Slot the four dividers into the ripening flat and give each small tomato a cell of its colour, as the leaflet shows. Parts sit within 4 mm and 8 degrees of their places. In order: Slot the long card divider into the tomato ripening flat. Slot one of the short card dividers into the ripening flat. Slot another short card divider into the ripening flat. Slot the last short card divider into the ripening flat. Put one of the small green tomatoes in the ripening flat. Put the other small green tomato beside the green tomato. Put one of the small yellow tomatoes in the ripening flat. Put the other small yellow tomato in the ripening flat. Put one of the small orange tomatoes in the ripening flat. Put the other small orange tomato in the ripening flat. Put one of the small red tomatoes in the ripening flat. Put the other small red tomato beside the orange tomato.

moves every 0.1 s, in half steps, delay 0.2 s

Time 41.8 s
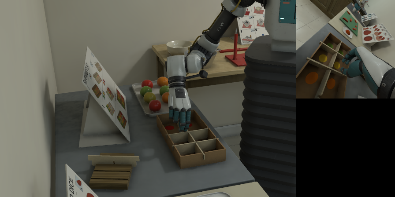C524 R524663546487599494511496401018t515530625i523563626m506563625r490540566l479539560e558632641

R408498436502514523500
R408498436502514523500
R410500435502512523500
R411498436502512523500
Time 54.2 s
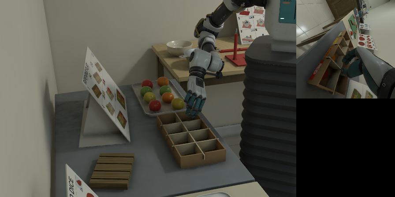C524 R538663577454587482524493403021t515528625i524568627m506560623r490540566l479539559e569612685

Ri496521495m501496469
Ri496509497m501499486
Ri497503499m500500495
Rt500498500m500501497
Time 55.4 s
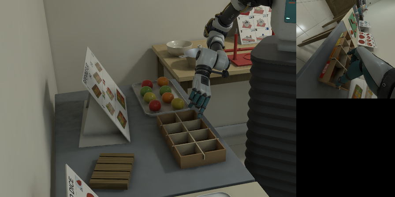C524 R548663585453587486515493401072t516488623i515606624m506543575r490540566l479539559e594613690

B484549445
B484548445
B485544449
B487539456
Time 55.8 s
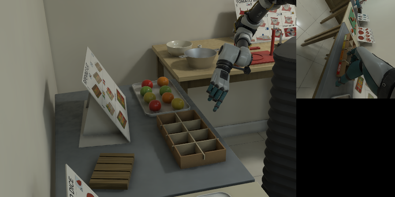C524 R567663597451587494498493400072t516488623i515606624m506543575r490540566l479539559e628612694

B489531465
B492521477
B496511488
hold
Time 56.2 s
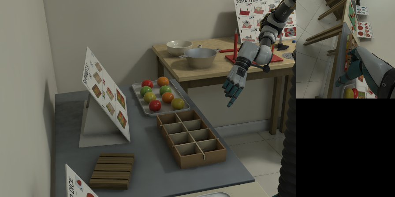C524 R583663603451587500486493401072t516488623i515606624m506543575r490540566l479539559e651612693

hold
hold
hold
hold
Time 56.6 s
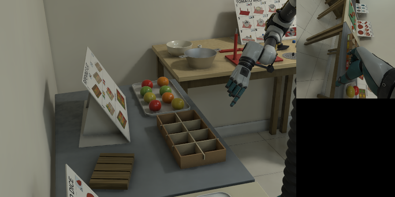C524 R583664604451587501485492401072t516488623i515606624m506543575r490540566l479539559e652612693

hold
hold
hold
hold
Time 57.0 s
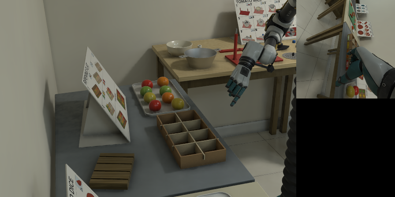C524 R584663604451587501485493401072t516488623i515606624m506543575r490540566l479539559e653612693

hold
R484498499500500497500t500509502i500494502
R467496502502502493500t500514502i500488502
R436498507505504489500t500514501i500488501
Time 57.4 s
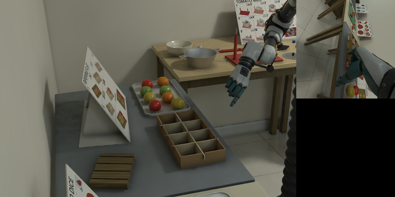C524 R583663604451587501485492401072t516488623i515606624m506543575r490540566l479539559e651611693

R412498512507504485500i500489500
R396496514507506482500i500497500
R391496518507506480500i500497500
R392496522505508479500i499500500
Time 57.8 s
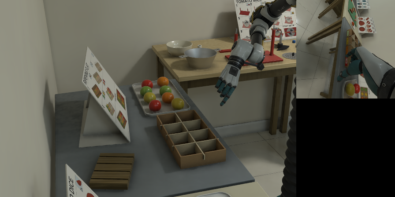C524 R569663607459591505483497402048t516504627i516590626m506543575r490540566l479539559e625596695

R393496526503508480500t500498500i500493500m500500499
R400498536501506482500t500502500i500499500
R406498547499506481500t499505500i500498500
R413498561497506480500t500502500i500502500
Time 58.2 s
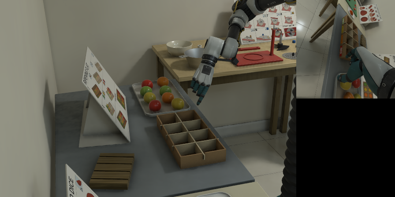C524 R546664613473596510477503403047t516503625i515586626m506543574r490540566l479539559e612592689

R423498571496506481500t500501500i500497500
R434498583495504484500t500499500i500501500m500500501
R447498591493504488500
R458496598493504488500
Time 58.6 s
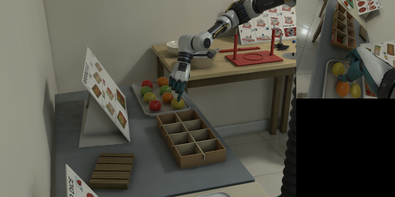C524 R529664626487599508474505404044t515506625i515586626m506543574r490540566l479539559e605592684

R467494601495502489500
R475494598493502490500
R480496594494502492500
R489496570496502495500
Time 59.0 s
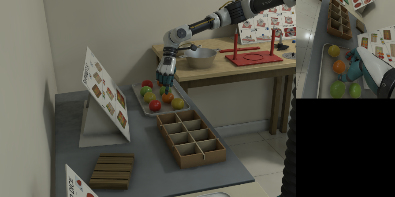C524 R520664647496600504472502404045t515506625i515588626m506543575r490540566l479539559e601592679

R498496544498500497500
R502496523
hold
hold
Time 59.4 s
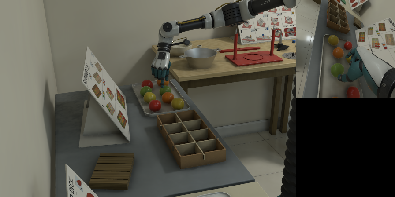C524 R517664660500600500471500404045t515506625i515588626m506543575r490540566l479539559e597593674

hold
hold
hold
R508494497
R510492497
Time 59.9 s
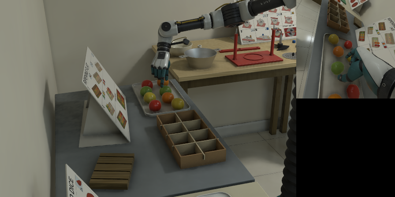C524 R517664661500600500471500404045t515506625i515588626m506543575r490540566l479539559e597593674

hold
hold
hold
R504506499t500503500i500497500
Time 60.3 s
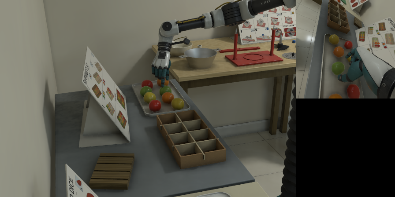C524 R518663661500600500471500404045t515506625i515588626m506543575r490540566l479539559e598592675

R504518502m500500499
R504532502
R506538501500502500500t500503500i500498500
R506532498t500501500i500500499
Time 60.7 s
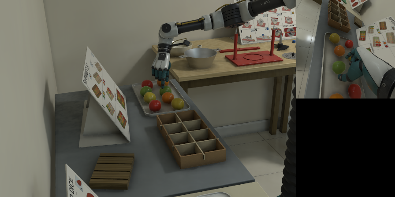C524 R517668662500600500471500404041t515508625i515585626m506543574r490540566l479539559e596595671

R505518496500500500500t500503500i500497500
R506506495t500499500i500501500m500500501
Rt500499500
hold
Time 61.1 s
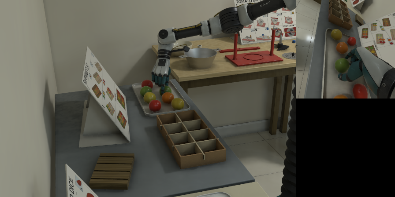C524 R517673661501600499471499404038t515510625i515583626m506543574r490540566l479539559e593597664

Rt500504500i500495500
Rt500504500i500495500
Ri500495500
Rt500503500i500495500
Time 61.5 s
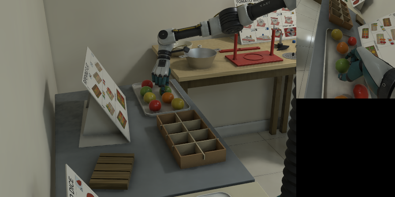C524 R517674662500600500471500404035t515512625i515581626m506543575r490540566l479539559e593597664

Rt500503500i500495500
Rt500499500i500499500
Rt500504499i500496499m500500499
Rt501508499i501492499m500500497r500500497l500500498
Rt501512499i501489499l501500497
Rm500500497
Rt500512499i501488499m500500497r500500497l501501498
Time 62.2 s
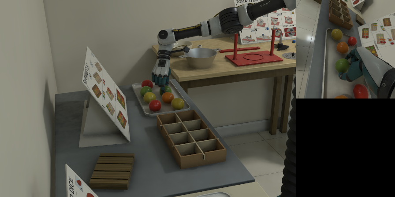C524 R517674662500600500471500404032t515514624i515578625m506543572r491540564l479540558e593597664

Ri501487498m500500497l500500498
Rt500512499m500500497r499500497l500500498
Rm500500497r499500497l500500498
hold
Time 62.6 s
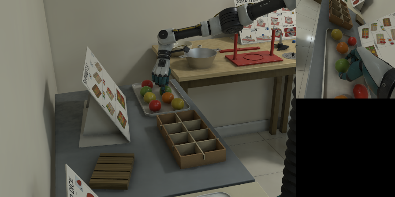C524 R517673662500600500471500404031t515514624i515577625m506544569r490540561l479540555e593597664

Rt501513498i501488498m500500497r500501497l500501498
R509494496
Rm501500497l500501498
hold
Rm500501498r500501499l500501499
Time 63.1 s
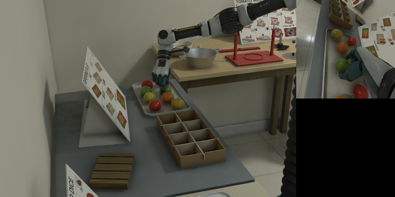C524 R518673661500600500471500404031t515514624i515577625m506544565r490541557l478541552e594597666

hold
hold
R508488497r500502499
R508482497
R506470498
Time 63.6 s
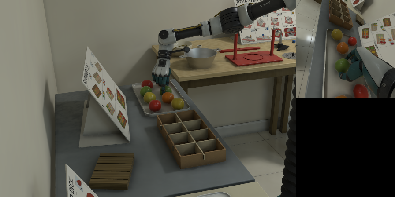C524 R518673661500600500471500404032t515514624i515577625m506545563r490542556l478542551e594597666

R506456498
R506444498
R507440492
R505446474
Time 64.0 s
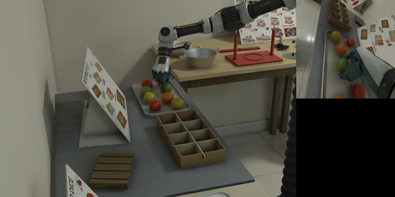C524 R518667661500600500471500404031t515514624i515577625m506545563r490543556l478542551e597593674

R506458451
R509476421500502500500
R512488402
R514494391500504500500
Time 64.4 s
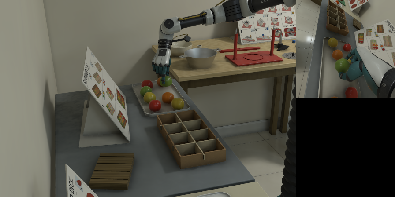C524 R518658654500600500471500404031t515514624i515577625m506545563r490543556l478542551e600588680

R516496389
R519496387498504501500
R520496389498504501500
R524496391500504500500
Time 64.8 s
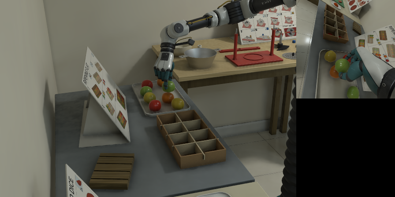C524 R521658632501600500469501405031t515514624i515577625m506545563r490543556l478542551e601595678

R527496391500504500500t500512498
R530496389500504500500
R531496390500504500500
R534496391501506502500
